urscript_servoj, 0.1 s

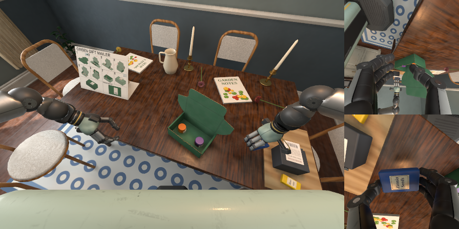R joints 102 80 -120 121 -73 -8 25, 375 -415 903, 0 -1 -100, -23 97 -1, 80, tips 0 -53 145, 23 45 147, 0 45 147, -23 44 147. L joints 95 81 -115 117 -50 25 -54, 400 267 951, -2 -64 -77, 100 -2 -1, 34, tips 0 27 145, 23 -24 146, 0 -25 147, -23 -25 147. Torso joints 780. Base. Head 0 55. Camera 125 0 1499, 57 0 -82, 0 -100 0
servoj([1.7728, 1.4004, -2.0919, 2.1048, -1.2751, -0.1406, 0.4395]) # right
rq_move(94) # right
set_thumb([0.000, -0.053, 0.145]) # right
set_index([0.023, 0.045, 0.147]) # right
set_middle([0.000, 0.045, 0.147]) # right
set_ring([-0.023, 0.044, 0.147]) # right
servoj([1.6610, 1.4196, -2.0006, 2.0381, -0.8685, 0.4406, -0.9343]) # left
rq_move(187) # left
set_thumb([0.000, 0.027, 0.145]) # left
set_index([0.023, -0.024, 0.146]) # left
set_middle([0.000, -0.025, 0.147]) # left
set_ring([-0.023, -0.025, 0.147]) # left
set_torso([0.780])
set_base([0.000, 0.000, 0.0000])
set_head([0.0008, 0.9595])

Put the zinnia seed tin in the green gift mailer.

servoj([1.7931, 1.3365, -2.1374, 2.2134, -1.2517, -0.1668, 0.4419]) # right
rq_move(123) # right
set_thumb([0.000, -0.036, 0.145]) # right
set_index([0.023, 0.036, 0.146]) # right
set_middle([0.000, 0.034, 0.146]) # right
set_ring([-0.023, 0.036, 0.146]) # right
servoj([1.6643, 1.4206, -2.0023, 2.0395, -0.8694, 0.4413, -0.9336]) # left
set_thumb([0.000, 0.026, 0.145]) # left
set_index([0.023, -0.025, 0.147]) # left
set_ring([-0.023, -0.024, 0.147]) # left
set_base([0.000, 0.000, -0.0001])
set_head([0.0018, 0.9593])
